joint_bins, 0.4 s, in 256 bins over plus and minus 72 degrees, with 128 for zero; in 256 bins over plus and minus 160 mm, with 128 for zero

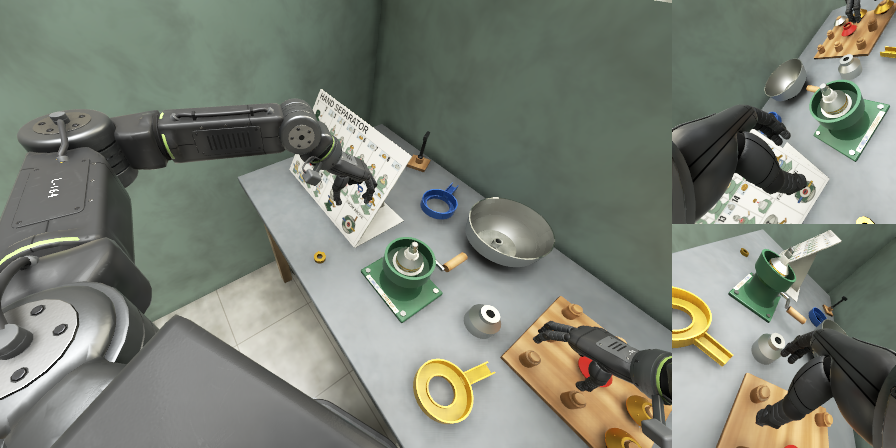R joints 95 80 -124 122 79 -28 -7, 409 -260 896, 0 0 -100, 65 76 0, 69, tips 13 -2 104, 20 81 105, 5 80 105, -8 33 55, -18 33 50. L joints 85 64 -90 112 88 -49 -3, 502 197 1001, 0 0 -100, -64 77 0, 46, tips 12 -10 105, 20 -68 105, 5 -69 105, -8 -34 55, -18 -33 50. Torso joints 751. Base. Head 28 50. Camera 121 35 1416, 56 30 -77, 47 -88 0

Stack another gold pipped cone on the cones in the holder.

117 140 136 103 187 105 32 221 128 128 128 128 128 128 128 128 128 128 128 128 128 128 128 128 128 128 128 128 128 128 147 128 128 128 128 128 128 128 128 128 128 128 128 128 128 128 128 128 128 128 128 128
